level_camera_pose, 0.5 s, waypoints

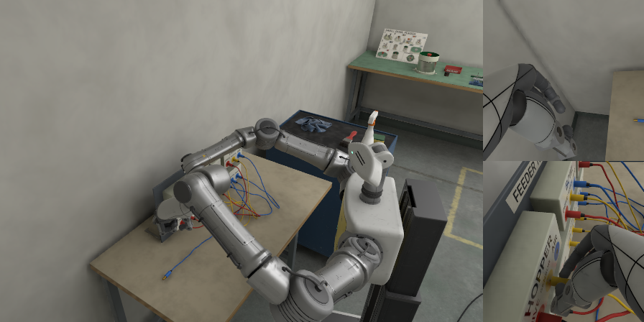R -219 972 1200, -62 78 12, 57 34 75, 1, tips 17 36 122, 19 59 123, 7 49 69, -11 46 61. L -181 709 742, -1 98 18, 100 0 5, 10, tips 17 -32 122, 18 -70 124, 7 -47 80, -11 -43 71. Base. Camera 1171, 0 54 84, 100 -1 0
R445743550438578512557534575001t500500500i500500500m500500500r500500500 L455677436499598518600500505010t500500500i500500500m500500500r500500500 B500500500

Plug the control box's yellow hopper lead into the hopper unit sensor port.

R443743552438577512557534575000t505535481i508469475m500500499r500499500 L454677436499598517600500505010r500500501
